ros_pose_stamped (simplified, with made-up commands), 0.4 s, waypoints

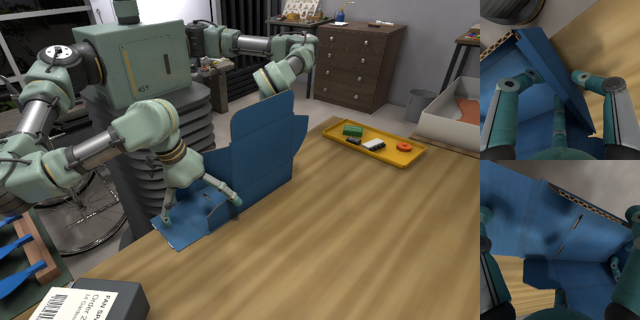R 460 -121 36, 5 31 -95, 13 94 31, 142, tips 0 -98 136, 85 47 137, -84 48 137. L 480 102 26, 0 0 -100, 6 100 0, 39, tips 0 27 146, 23 -15 146, -23 -15 146. Base. Camera 904 -401 485, -61 56 -56, 70 71 -5
right_pose: {position: {x: 0.4595, y: -0.1209, z: 0.0362}, orientation: {x: 0.071, y: 0.985, z: 0.157, w: 0.016}}
right_gripper: {position: 0.1421}
right_thumb: {thumb_x: 0.0000, thumb_y: -0.0979, thumb_z: 0.1357}
right_index: {index_x: 0.0845, index_y: 0.0474, index_z: 0.1369}
right_middle: {middle_x: -0.0840, middle_y: 0.0480, middle_z: 0.1369}
left_pose: {position: {x: 0.4799, y: 0.1017, z: 0.0264}, orientation: {x: -0.031, y: -1.000, z: 0.001, w: 0.001}}
left_gripper: {position: 0.0392}
left_thumb: {thumb_x: 0.0000, thumb_y: 0.0274, thumb_z: 0.1461}
left_index: {index_x: 0.0234, index_y: -0.0155, index_z: 0.1463}
left_middle: {middle_x: -0.0231, middle_y: -0.0148, middle_z: 0.1464}
base: {forward: 0.0000, left: 0.0000, turn_left: 0.000}

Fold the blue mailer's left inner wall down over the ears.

right_pose: {position: {x: 0.4582, y: -0.1209, z: 0.0243}, orientation: {x: 0.075, y: 0.980, z: 0.185, w: 0.012}}
right_thumb: {thumb_x: 0.0000, thumb_y: -0.0985, thumb_z: 0.1371}
right_index: {index_x: 0.0825, index_y: 0.0493, index_z: 0.1369}
right_middle: {middle_x: -0.0833, middle_y: 0.0484, middle_z: 0.1372}
left_pose: {position: {x: 0.4806, y: 0.1036, z: 0.0270}, orientation: {x: -0.031, y: -0.999, z: 0.015, w: -0.003}}
left_gripper: {position: 0.0086}
left_thumb: {thumb_x: 0.0000, thumb_y: -0.0065, thumb_z: 0.1275}
left_index: {index_x: -0.0155, index_y: 0.0090, index_z: 0.1171}
left_middle: {middle_x: 0.0157, middle_y: 0.0096, middle_z: 0.1163}
base: {forward: 0.0000, left: 0.0001, turn_left: 0.000}
